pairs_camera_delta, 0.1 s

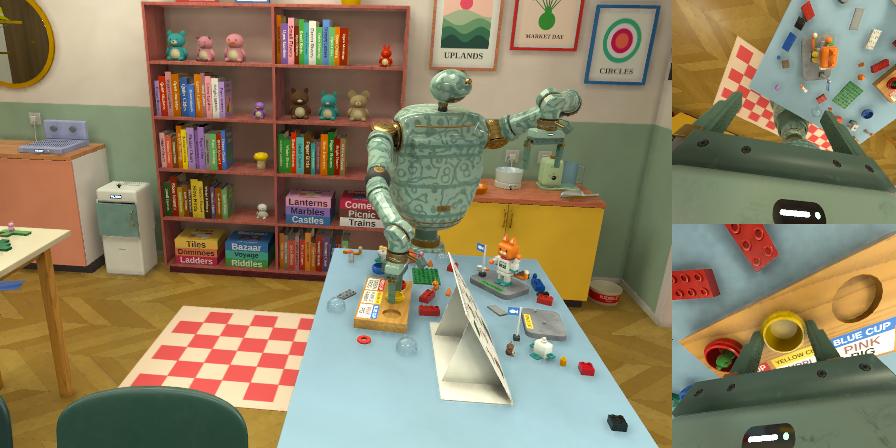R 187 225 1696, -3 94 33, -38 30 -87, 59. L 698 -202 1815, -2 95 32, -97 6 -23, 110. Base. Camera 1590, 2 -94 -33

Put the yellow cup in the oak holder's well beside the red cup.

R: position x=+0 y=+2 z=+1 rotation rx=+0.2 ry=-0.5 rz=-0.2 grip=+17 | L: position x=+0 y=+1 z=+0 | base forward=+0 left=+0 turn_left=+0.0
